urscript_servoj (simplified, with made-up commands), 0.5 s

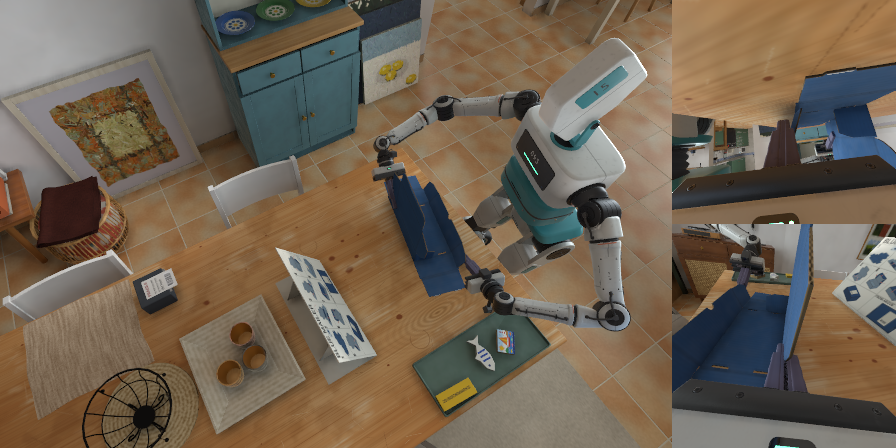R joints 61 37 -71 57 -45 71 -93, 555 -114 65, -3 89 -46, 100 3 0, 3. L joints 12 65 -36 105 125 -57 92, 362 163 36, 2 -88 -47, 100 3 0, 0. Torso joints 306. Base. Camera 976 694 1429, -10 -49 -86, -97 22 -1
right: servoj([1.0637, 0.6539, -1.2352, 0.9991, -0.7856, 1.2305, -1.6258])
right: rq_move(250)
left: servoj([0.2166, 1.1379, -0.6322, 1.8359, 2.1833, -0.9897, 1.6061])
left: rq_move(255)
set_torso([0.306])
set_base([0.000, 0.000, 0.0000])

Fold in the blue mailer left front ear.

right: servoj([1.0562, 0.6501, -1.2385, 0.9943, -0.7894, 1.2269, -1.6314])
right: rq_move(255)
left: servoj([0.4538, 0.9371, -0.7337, 1.7701, 1.9976, -1.0167, 1.8413])
set_base([0.000, 0.000, -0.0001])
